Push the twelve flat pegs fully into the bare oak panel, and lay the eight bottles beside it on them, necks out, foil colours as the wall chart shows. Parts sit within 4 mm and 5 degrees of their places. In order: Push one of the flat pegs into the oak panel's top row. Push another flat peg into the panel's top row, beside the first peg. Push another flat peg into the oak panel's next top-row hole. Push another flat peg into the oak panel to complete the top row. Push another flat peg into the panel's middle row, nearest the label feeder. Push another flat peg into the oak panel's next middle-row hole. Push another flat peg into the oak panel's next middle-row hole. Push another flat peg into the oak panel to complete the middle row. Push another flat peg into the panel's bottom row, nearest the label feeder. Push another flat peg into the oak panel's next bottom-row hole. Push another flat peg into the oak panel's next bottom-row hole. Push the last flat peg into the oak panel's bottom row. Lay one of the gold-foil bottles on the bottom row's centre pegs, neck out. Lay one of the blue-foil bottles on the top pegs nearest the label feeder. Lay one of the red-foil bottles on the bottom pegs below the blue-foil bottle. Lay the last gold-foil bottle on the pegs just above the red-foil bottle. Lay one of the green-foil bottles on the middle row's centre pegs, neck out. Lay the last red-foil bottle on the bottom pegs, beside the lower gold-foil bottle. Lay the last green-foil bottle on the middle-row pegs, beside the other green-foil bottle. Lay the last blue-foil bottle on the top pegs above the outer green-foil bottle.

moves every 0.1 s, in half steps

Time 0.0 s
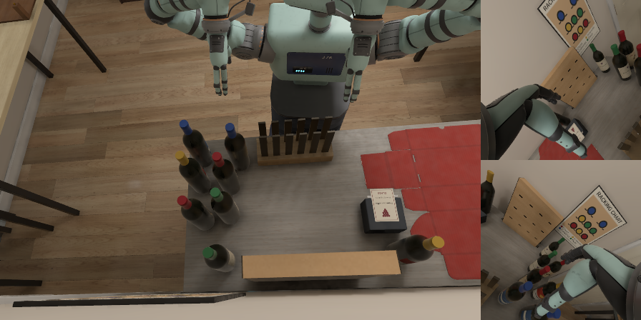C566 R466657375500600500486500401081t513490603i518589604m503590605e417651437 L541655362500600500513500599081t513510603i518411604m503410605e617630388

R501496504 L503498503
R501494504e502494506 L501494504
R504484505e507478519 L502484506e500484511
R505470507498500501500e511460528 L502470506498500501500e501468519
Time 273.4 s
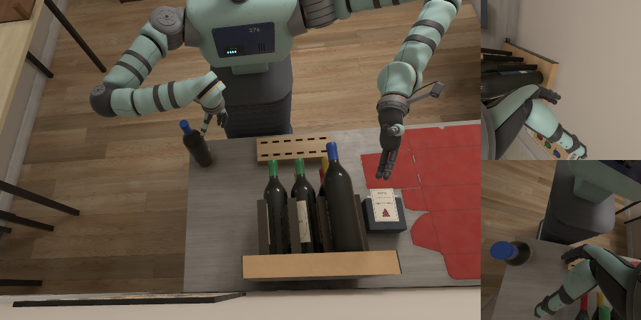C566 R445707365467583455545556570081t513490603i518589604m503590605e382663367 L550645309455447428499420560081t512511603i518411604m503411606e599636419

R448484506513494468500e410542553
R450492507511492467500
R453498511509492465500
R456504512505494466500
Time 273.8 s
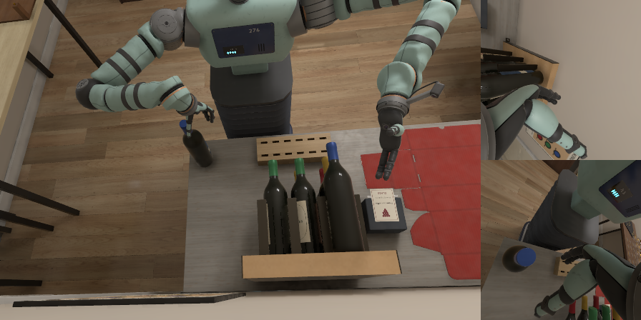C566 R435706366493592461554537576081t513490603i518589604m503590605e363672381 L550645309455447428499420560081t512511603i518411604m503411606e599636419

R460508513503494467500
R462510513503494467500
R466512512501494467500
R468516513501496467500
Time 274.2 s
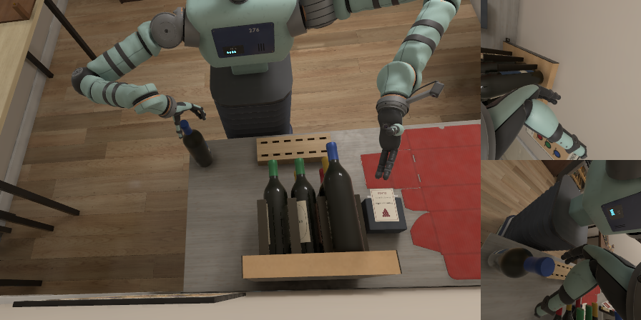C566 R428709369519591462558521579081t513490603i518589604m503590605e350680399 L550645309455447428499420560081t512511603i518411604m503411606e599636419

R471518515500496465500
R471520515496496466500
R469524515496498466500
R465534518496500466500e493560588
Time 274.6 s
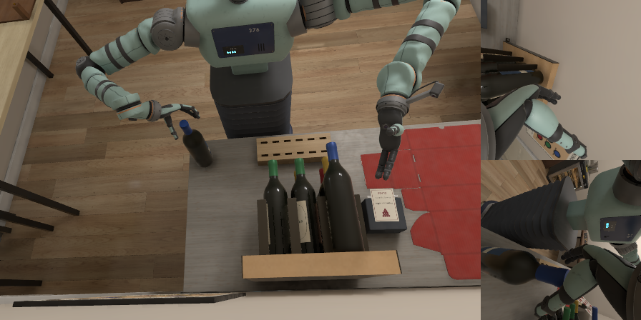C566 R422714372544581461560506580081t513490603i518589604m503590605e344689418 L550645309455447428499420560081t512511603i518411604m503411606e599636419

R466544520495500470500e503564584
R473552516496500482500
R484548512498500492500
R495526505
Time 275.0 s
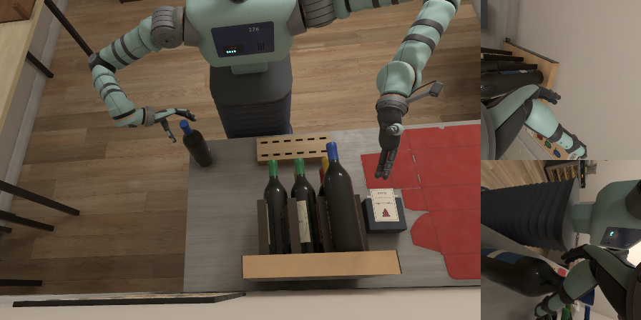C566 R417724375554574459560500580081t513490603i518589604m503590605e345700433 L550645309455447428499420560081t512511603i518411604m503411606e599636419

R501506504
hold
hold
hold
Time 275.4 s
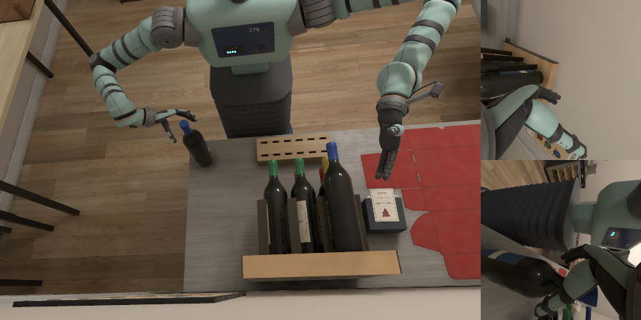C566 R417725375553574460560500580081t513490603i518589604m503590605e345701433 L550645309455447428499420560081t512511603i518411604m503411606e599636419

hold
hold
hold
R507522496
R514548491
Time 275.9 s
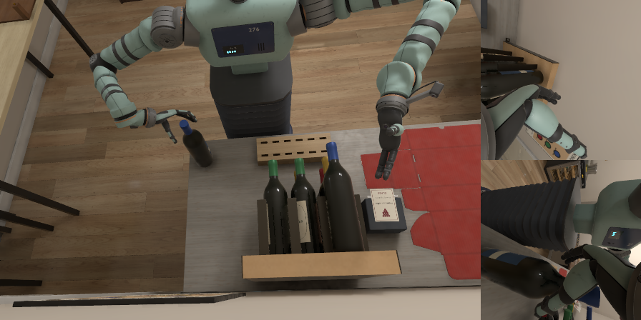C566 R418727374553574460560500580081t513490603i518589604m503590605e345703433 L550645309455447428499420560081t512511603i518411604m503411606e599636419

R516556488
R516554490
R515546493
R511536495
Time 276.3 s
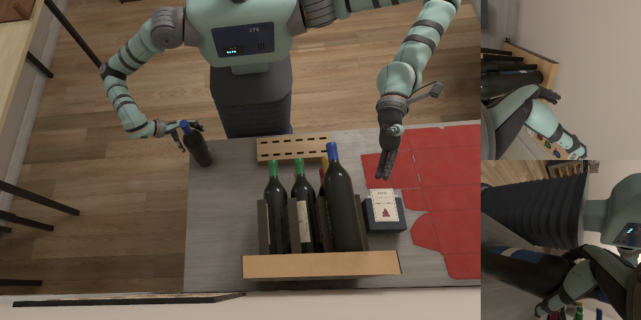C566 R421739372554574460560500580081t513490603i518589604m503590605e350711431 L550645309455447428499420560081t512511603i518411604m503411606e599636419

R506520499
hold
hold
Rt500508501i500493501m500497500
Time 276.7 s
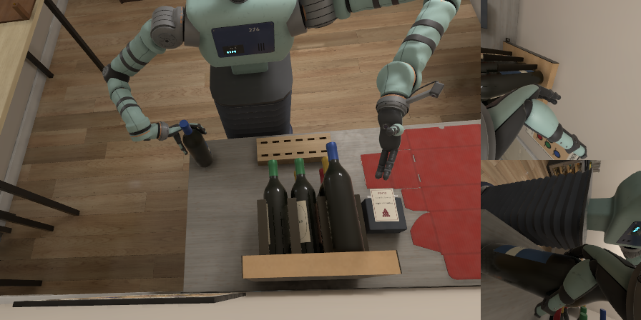C566 R422742371553574460560500580081t513490603i518589604m503590605e351713431 L550645309455447428499420560081t512511603i518411604m503411606e599636419

Rt500510501i500490501m500495500
Rt499509501i500491501m500495500
Rt499507500m500494500
Rt500502500i500498500m500495500
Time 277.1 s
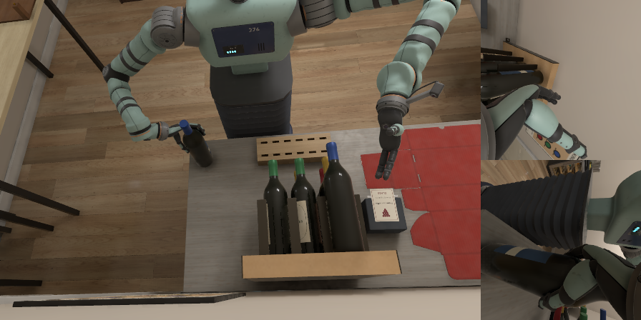C566 R422742371553574460560500580072t513499604i518582605m503584605e351713431 L550645309455447428499420560081t512511603i518411604m503411606e599636419

Rm500495500
Ri500498501m500495500
Rt500508500i500493501m500498500
Rt500520500i500485501m500495500
Rt501532497i499478500m500491500
R500494500t501535496i499476500m500489500
R502474498500498500500t502535496i499475500m501489500
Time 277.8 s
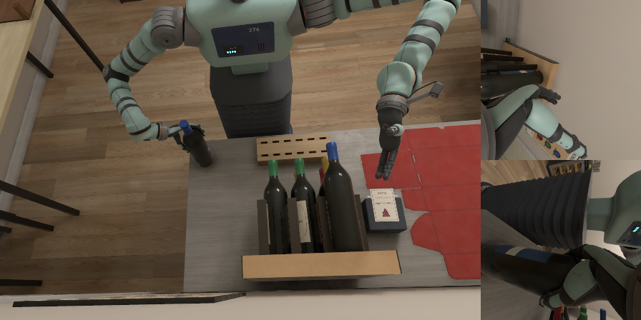C566 R422742371553574460560500580067t513501604i518581605m503580605e351713431 L550645309455447428499420560081t512511603i518411604m503411606e599636419

R505452493498496502500
R514428480493492506500t498534495m500489499
R520408473486488511500
R524414470481484517500
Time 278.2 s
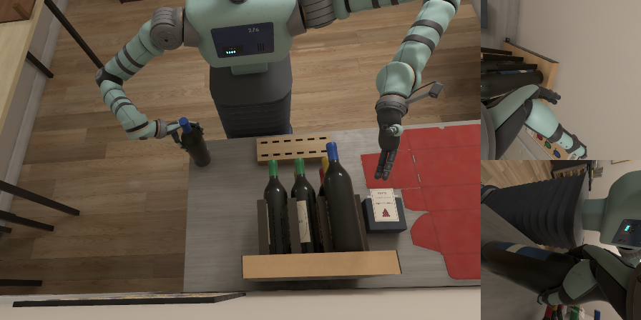C566 R424729366552575459555507583066t517502604i519581605m504580606e349706420 L549645309455447428499420560081t512511603i518411604m503411606e599636419

R526430471478484519500
R526438470474484520500
R526440470473484518500t496533495i499474499
R528442471473484518500
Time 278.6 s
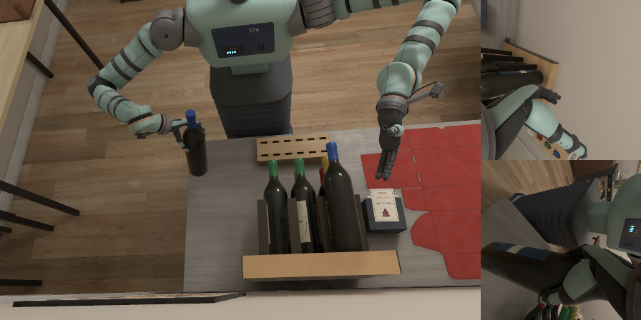C566 R430716358546574452541530586066t517502604i518582605m503580605e351697404 L550645309456447428499420560081t512511603i518411604m503411606e599636419

R530444471473484518500
R532446470471484519500e532478435
R535448472471486517500t494532495e535476439
R537448473471486515500e536468443
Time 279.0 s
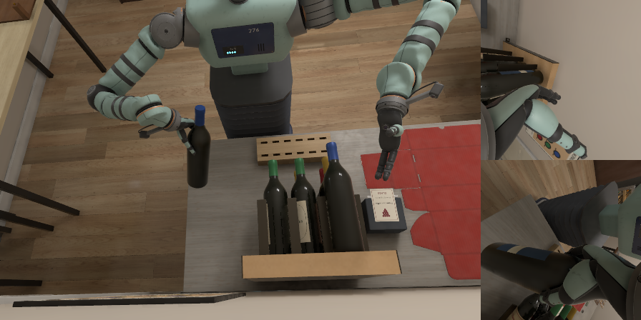C566 R437706350543570442525552582066t516503604i518583605m503581605e359691390 L550645309456447428499420560081t512511603i518411604m503411606e599636419

R537448475469484515500e539468446
R538452477469484515500e538470452
R542454478468484513500i499472499m502486499e543474453
R544458478468486511500e544480457
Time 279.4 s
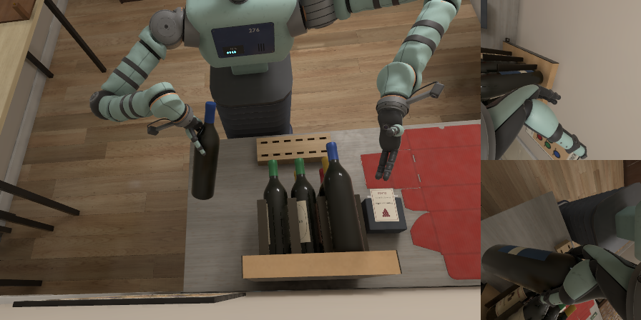C566 R447697343543561433509571570066t515503604i518583604m503581605e368684378 L550645309456447428499420560081t512511603i518411604m503411606e599636419

R547462479466486512500e545484461
R549464481465484510500e547488465
R551468482465484508500e548496469
R551472482465484508500t494531495
